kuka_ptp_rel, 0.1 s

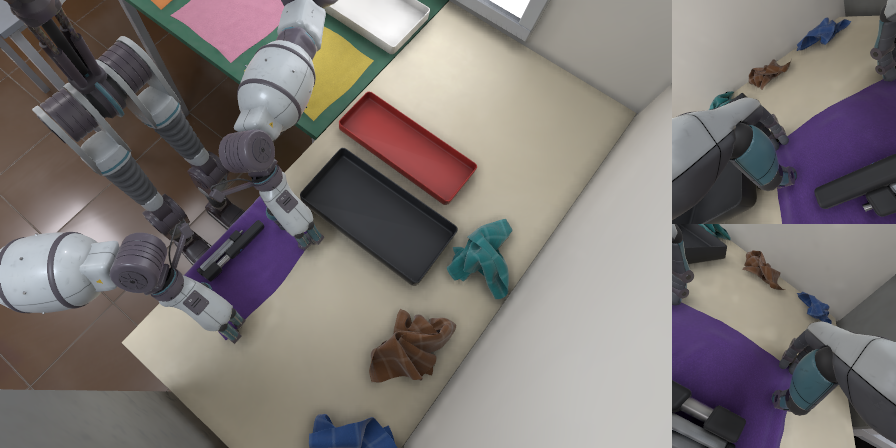R joints 8 40 -33 121 8 -70 47, 490 -195 21, 0 0 -100, 100 0 0, 42, tips 21 27 153, 30 89 155, 6 89 154. L joints 32 37 -66 119 3 -80 71, 486 47 21, 0 -1 -100, -100 0 0, 43, tips 21 -26 153, 30 -90 155, 6 -89 154. Torso joints 569. Base. Camera 784 -165 1047, -22 27 -94, 78 63 0

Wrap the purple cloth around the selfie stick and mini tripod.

R: PTP_REL {A1 -0.07, A2 0.03, A3 0.01, A4 0.00, A5 -0.06, A6 0.08, A7 0.02}
R: GRIP(42.1)
L: GRIP(43.5)
